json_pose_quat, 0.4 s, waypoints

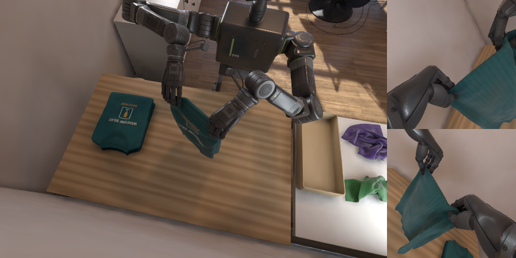R 446 -204 404, 24 5 -97, 95 19 25, 2, tips 21 62 115, 23 81 129, 4 77 126, -12 76 122, -27 78 109. L 545 -35 410, 24 -16 -96, -79 55 -29, 4, tips 14 -31 125, 21 -51 126, 3 -50 126, -13 -48 122, -28 -48 109. Base. Camera 836 -7 1070, -38 -13 -92, -31 95 -1
{"right": {"position": [0.446, -0.204, 0.404], "rotation": [0.078, 0.629, 0.768, 0.097], "gripper": 0.002, "thumb": [0.021, 0.062, 0.115], "index": [0.023, 0.081, 0.129], "middle": [0.004, 0.077, 0.126], "ring": [-0.012, 0.076, 0.122], "little": [-0.027, 0.078, 0.109]}, "left": {"position": [0.545, -0.035, 0.410], "rotation": [0.069, -0.459, 0.876, -0.129], "gripper": 0.004, "thumb": [0.014, -0.031, 0.125], "index": [0.021, -0.051, 0.126], "middle": [0.003, -0.050, 0.126], "ring": [-0.013, -0.048, 0.122], "little": [-0.028, -0.048, 0.109]}, "base": [0.000, 0.000, 0.000]}

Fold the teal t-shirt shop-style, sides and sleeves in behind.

{"right": {"position": [0.484, -0.240, 0.404], "rotation": [0.089, 0.595, 0.789, 0.122], "gripper": 0.000, "thumb": [0.020, 0.075, 0.106], "index": [0.022, 0.065, 0.128], "middle": [0.004, 0.073, 0.126], "ring": [-0.013, 0.075, 0.122]}, "left": {"position": [0.562, -0.058, 0.411], "rotation": [0.087, -0.521, 0.839, -0.135], "gripper": 0.000, "thumb": [0.020, -0.072, 0.106], "index": [0.018, -0.028, 0.115], "middle": [0.005, -0.037, 0.119], "ring": [-0.012, -0.047, 0.121]}}
